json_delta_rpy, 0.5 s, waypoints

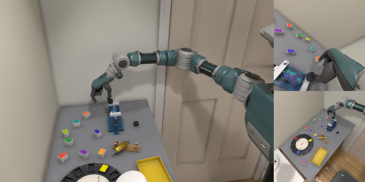R 649 -417 976, 0 0 -100, 100 2 0, 33, tips 8 12 124, 15 76 125, 6 44 74, -10 40 66, -21 39 59. Base. Camera 617 597 1610, -12 -85 -50, -99 14 1

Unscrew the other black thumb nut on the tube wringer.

{"arm": {"position": {"x": -19.2, "y": 23.9, "z": 1.1}, "rotation": {"roll": 0.0, "pitch": -0.2, "yaw": 0.0}, "grip": 0.25, "thumb": {"thumb_x": 9.2, "thumb_y": 7.0, "thumb_z": 0.6}, "index": {"index_x": 0.0, "index_y": -0.5, "index_z": 0.0}, "middle": {"middle_x": 0.0, "middle_y": 0.1, "middle_z": 0.0}, "ring": {"ring_x": 0.0, "ring_y": 0.0, "ring_z": 0.2}, "little": {"little_x": 0.5, "little_y": -0.1, "little_z": -0.4}}, "base": {"forward": 0.4, "left": 0.0, "turn_left": 0.2}}
